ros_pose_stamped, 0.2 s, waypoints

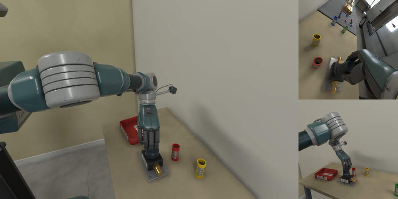R 571 -157 124, -1 0 -100, -15 -99 0, 40, tips 16 20 124, 22 74 125, 4 76 126, -13 67 122, -28 69 109. Base. Camera 455 -590 535, 21 86 -46, 97 -24 -1
pose: {position: {x: 0.5712, y: -0.1568, z: 0.1236}, orientation: {x: 0.997, y: -0.075, z: -0.006, w: 0.000}}
gripper: {position: 0.0402}
thumb: {thumb_x: 0.0163, thumb_y: 0.0197, thumb_z: 0.1242}
index: {index_x: 0.0225, index_y: 0.0742, index_z: 0.1254}
middle: {middle_x: 0.0043, middle_y: 0.0756, middle_z: 0.1258}
ring: {ring_x: -0.0126, ring_y: 0.0673, ring_z: 0.1216}
little: {little_x: -0.0278, little_y: 0.0689, little_z: 0.1090}
base: {forward: 0.0000, left: 0.0000, turn_left: 0.000}

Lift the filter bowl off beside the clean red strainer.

pose: {position: {x: 0.5705, y: -0.1555, z: 0.1241}, orientation: {x: 0.930, y: 0.366, z: -0.004, w: 0.002}}
gripper: {position: 0.0260}
thumb: {thumb_x: 0.0178, thumb_y: 0.0589, thumb_z: 0.1100}
index: {index_x: 0.0207, index_y: 0.0496, index_z: 0.1184}
middle: {middle_x: 0.0046, middle_y: 0.0594, middle_z: 0.1212}
ring: {ring_x: -0.0126, ring_y: 0.0672, ring_z: 0.1216}
little: {little_x: -0.0278, little_y: 0.0688, little_z: 0.1089}
base: {forward: -0.0002, left: 0.0000, turn_left: 0.000}
